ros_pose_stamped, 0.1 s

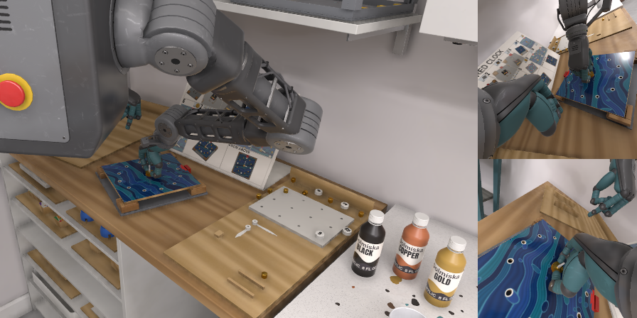R 467 -98 931, 0 0 -100, 76 65 0, 9, tips 18 30 106, 18 63 108, 7 44 64, -10 41 57. L 602 0 1024, 0 0 -100, 9 100 0, 0, tips 21 -44 80, 17 -48 124, 7 -44 74, -10 -40 66. Base. Camera -573 -341 1522, 89 -1 -45, 2 -100 6
right_pose: {position: {x: 0.4671, y: -0.0976, z: 0.9310}, orientation: {x: -0.417, y: -0.909, z: 0.002, w: 0.002}}
right_gripper: {position: 0.0090}
right_thumb: {thumb_x: 0.0177, thumb_y: 0.0296, thumb_z: 0.1065}
right_index: {index_x: 0.0177, index_y: 0.0634, index_z: 0.1079}
right_middle: {middle_x: 0.0067, middle_y: 0.0437, middle_z: 0.0643}
right_ring: {ring_x: -0.0097, ring_y: 0.0414, ring_z: 0.0568}
left_pose: {position: {x: 0.6017, y: 0.0004, z: 1.0241}, orientation: {x: 0.047, y: 0.999, z: 0.000, w: 0.001}}
left_gripper: {position: 0.0000}
left_thumb: {thumb_x: 0.0210, thumb_y: -0.0444, thumb_z: 0.0801}
left_index: {index_x: 0.0172, index_y: -0.0479, index_z: 0.1245}
left_middle: {middle_x: 0.0066, middle_y: -0.0438, middle_z: 0.0745}
left_ring: {ring_x: -0.0097, ring_y: -0.0403, ring_z: 0.0662}
base: {forward: 0.0000, left: 0.0000, turn_left: 0.000}

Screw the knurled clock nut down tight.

right_pose: {position: {x: 0.4663, y: -0.0982, z: 0.9299}, orientation: {x: -0.604, y: -0.797, z: 0.001, w: 0.002}}
right_gripper: {position: 0.0000}
right_thumb: {thumb_x: 0.0174, thumb_y: 0.0349, thumb_z: 0.1042}
right_index: {index_x: 0.0187, index_y: 0.0565, index_z: 0.1056}
right_middle: {middle_x: 0.0067, middle_y: 0.0445, middle_z: 0.0635}
right_ring: {ring_x: -0.0097, ring_y: 0.0421, ring_z: 0.0564}
left_pose: {position: {x: 0.6019, y: 0.0008, z: 1.0242}, orientation: {x: 0.047, y: 0.999, z: 0.000, w: 0.001}}
left_thumb: {thumb_x: 0.0209, thumb_y: -0.0443, thumb_z: 0.0800}
left_index: {index_x: 0.0171, index_y: -0.0478, index_z: 0.1250}
left_middle: {middle_x: 0.0067, middle_y: -0.0438, middle_z: 0.0744}
left_ring: {ring_x: -0.0099, ring_y: -0.0398, ring_z: 0.0670}
base: {forward: -0.0001, left: 0.0000, turn_left: 0.000}
